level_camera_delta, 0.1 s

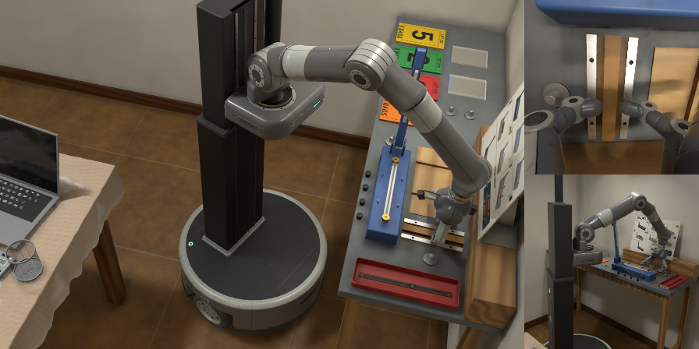R 544 1462 1128, -10 99 9, 29 -6 95, 24, tips 0 -25 158, 30 124 157, 0 22 160, -30 125 157. Base. Camera 1495, 2 74 67, 100 -2 0

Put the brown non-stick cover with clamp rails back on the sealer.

R500501500500500500499t500500501i500500500m500500500r500500500 B500500500
